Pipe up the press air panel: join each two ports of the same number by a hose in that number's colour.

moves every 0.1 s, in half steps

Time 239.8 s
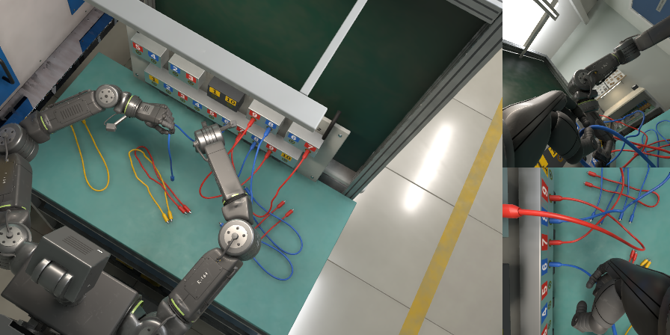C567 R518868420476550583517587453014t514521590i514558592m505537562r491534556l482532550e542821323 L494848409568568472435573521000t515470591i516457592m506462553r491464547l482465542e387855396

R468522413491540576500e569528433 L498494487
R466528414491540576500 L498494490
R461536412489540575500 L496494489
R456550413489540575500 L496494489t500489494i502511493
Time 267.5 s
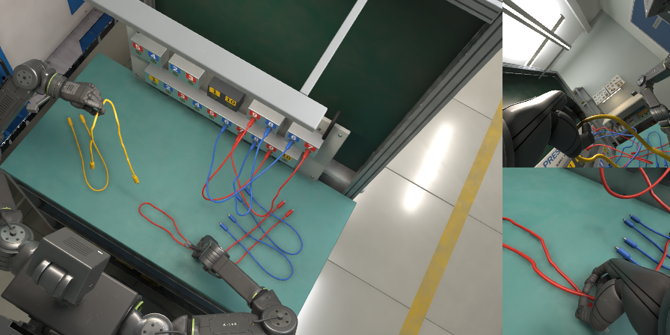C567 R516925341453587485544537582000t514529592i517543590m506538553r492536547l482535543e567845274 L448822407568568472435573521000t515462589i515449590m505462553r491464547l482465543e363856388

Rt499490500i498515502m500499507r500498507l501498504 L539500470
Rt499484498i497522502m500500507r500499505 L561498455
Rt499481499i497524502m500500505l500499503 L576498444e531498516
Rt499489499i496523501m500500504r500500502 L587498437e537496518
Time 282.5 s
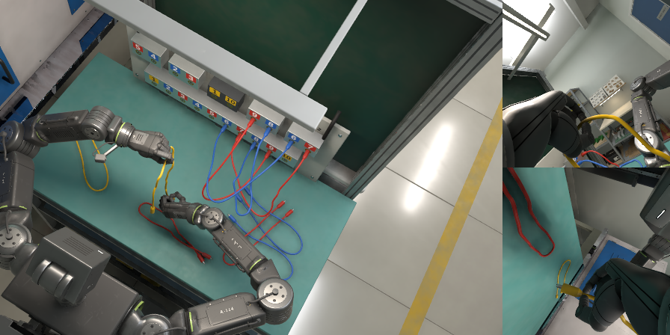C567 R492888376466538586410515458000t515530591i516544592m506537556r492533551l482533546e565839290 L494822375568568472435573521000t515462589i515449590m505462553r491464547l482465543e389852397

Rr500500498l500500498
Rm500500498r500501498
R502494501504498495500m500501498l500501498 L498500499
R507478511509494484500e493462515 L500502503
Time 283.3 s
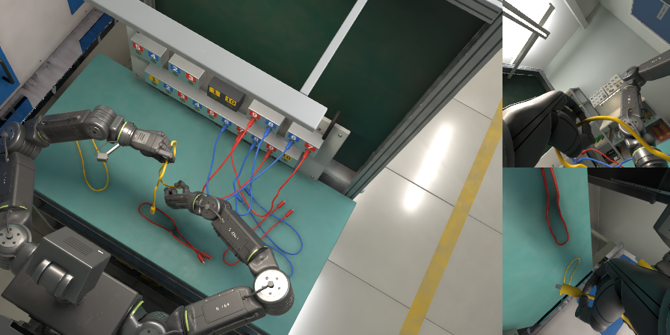C567 R496876382467534588426548454000t515530591i516544592m506538553r491535547l482535542e562824294 L495824377568568472435573521000t515462589i515449590m505462553r491464547l482465543e389853397

R531406547538474424500t502516491i503485489 L507520514
R533408551538474424500t502518489i503483487 L508524515
R538416558538474424500t503520487i504482485r500501500 L510526516
R543428567539474426500t503521485i505480483 L511526517
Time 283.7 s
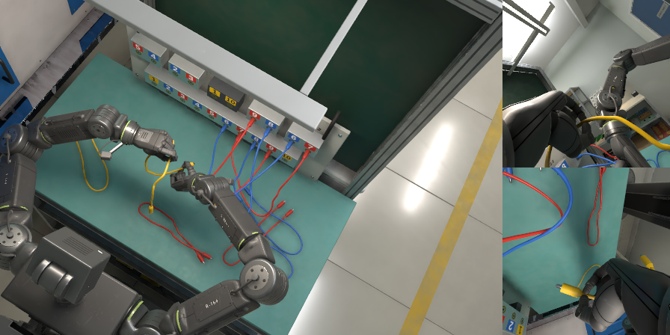C567 R502861391467529590463584460000t515530590i516544592m506538553r492536547l482535542e553805296 L496828380568568472435573521000t515462589i515449590m505462553r491464547l482465543e390856397

R548444580538474427500t503522485 L512526520
R558468596536474429500 L511526517
R563490608534478435500i505480483e456496565 L511524517
R565508612529480444500e465520573 L510524516
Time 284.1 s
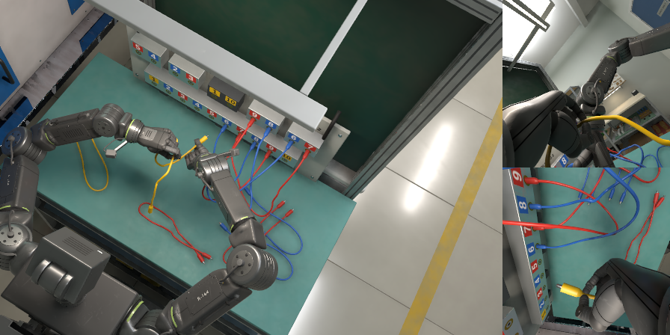C567 R512856408464524590506597477000t515531590i516544592m506538553r492536547l482535542e545799304 L499833383568568472435573521000t515462589i515449590m505462553r491464547l482465543e392859396

R562516607523486457500e474538572 L508520515
R558524596516490472500e485554568 L507516511
R551526582510496485500e488560563 L505512507
R543526570e491564558 L505510504
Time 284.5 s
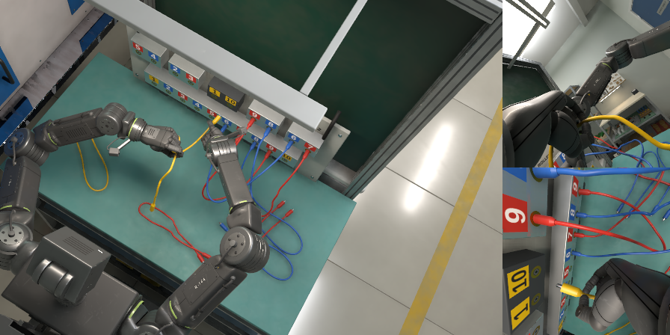C567 R522859424462523590524596486000t515531590i516544592m506538553r492536547l482535542e542807315 L500836386568568472435573521000t515462589i515449590m505462553r491464547l482465542e393861396

R533522554 L503508503
R518516531 L502504501
R508508512
Rt503521486
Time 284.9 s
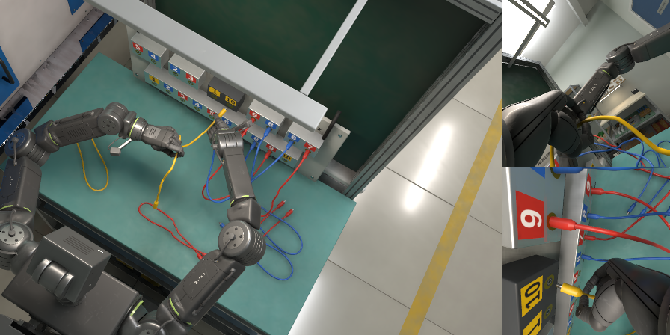C567 R526861430462522590524596486000t515531590i516544592m506538553r492536547l482535542e541813320 L500837386568568472435573521000t515462589i515449590m505462553r491464547l482465542e393862396

Rt502517490i504484488m500500499r500500499
Rt502512493i503488492
Rt501511494i502489493
hold
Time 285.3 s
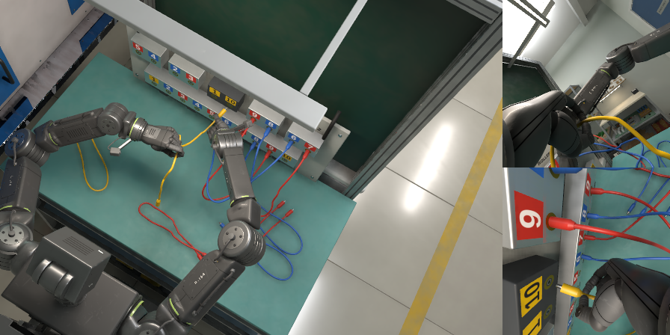C567 R526861430462522590524596486000t515530591i516544592m506538552r492536546l482535542e541813321 L500837386568568472435573521000t515462589i515449590m505462553r491464547l482465542e393862396

R501500496m500500501
L501498496
hold
hold
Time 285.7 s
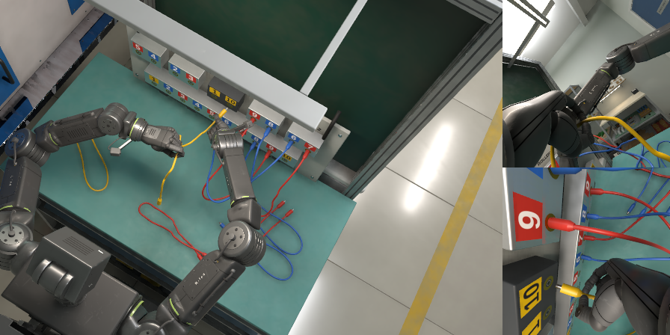C567 R526861430462522590524596486000t515530591i516544592m506538553r492536546l482535542e541813320 L501837386568568472435573521000t515462589i515449590m505462553r491464547l482465542e393862396

hold
hold
hold
hold
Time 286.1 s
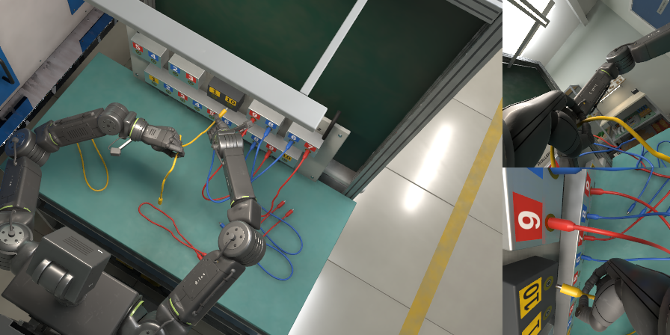C567 R526862430462522590524596486000t515530591i516544592m506538553r492536546l482535542e541813320 L501837386568568472435573521000t515462589i515449590m505462553r491464547l482465542e393862396

hold
hold
hold
R502498504
R505498510
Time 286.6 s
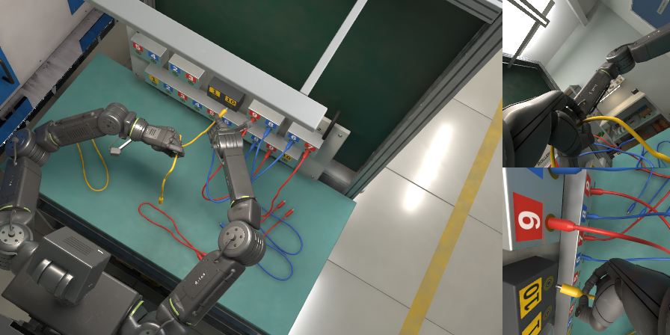C567 R526861430462522590524596486000t515530591i516544592m506538553r492536546l482535542e541814321 L501837386568568472435573521000t515462589i515449590m505462553r491464547l482465542e393862396

R507498511
R506498508
R506498505
R505496504
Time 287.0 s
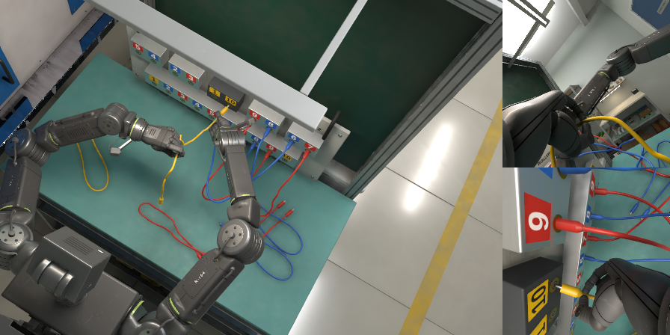C567 R527861432462522590524596486000t515530591i516544592m506538553r492536546l482535542e540815322 L501837386568568472435573521000t515462589i515449590m505462553r491464547l482465542e393862396

R506492500
R508486496
R512482492t501514493i502487491
R514482493t502516491i503485489
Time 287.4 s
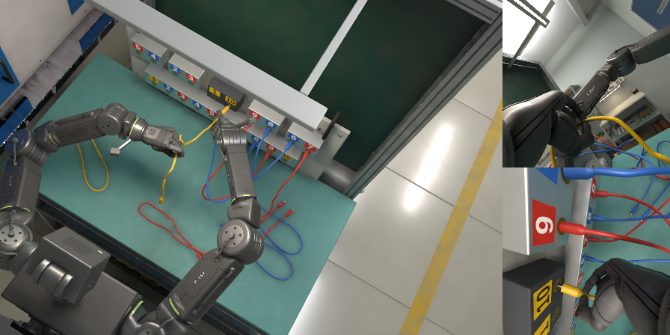C567 R528860432462522590524596486000t515530591i516544592m506538553r492536546l482535542e541815322 L500837386568568472435573521000t515462589i515449590m505462553r491464547l482465542e393862396

R513488500t502518489i503483487
R512494510t503520487i504482485
R511498517t503521485i505480483
R513500522t503522485
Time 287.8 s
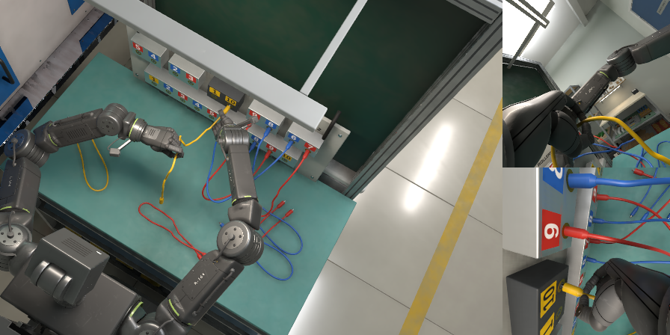C567 R529858432462522590524596486000t515531590i516544592m506538553r492536546l482535542e540816322 L500837386568568472435573521000t515462589i515449590m505462553r491464547l482465542e393862396

R512502520
R513502516
R515502513
R518498510
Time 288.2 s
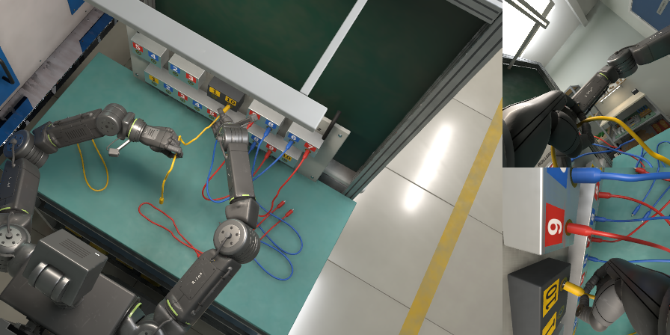C567 R529859434462522590524596486000t514531590i516544592m506538553r492536546l482535542e539818324 L500836385568568472436574521000t515462589i515449590m505462553r491464547l482465542e394862396

R516496509
R512496510
R507498504500500500500
R502500494
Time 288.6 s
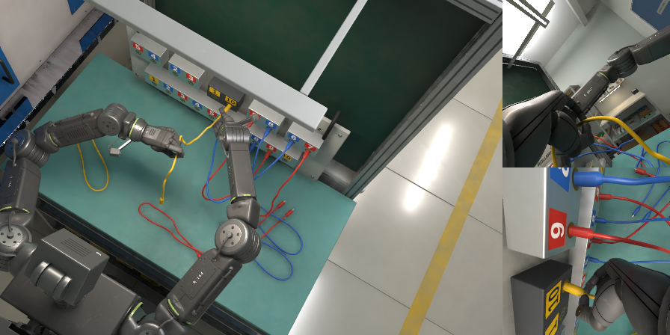C567 R530858434462522590524596486000t515531590i516544591m506538553r492536546l482535542e540817324 L500837386568568472435573521000t515462589i515449590m505462553r491464547l482465542e394862396

R501500493
R502500494
L500498497
hold
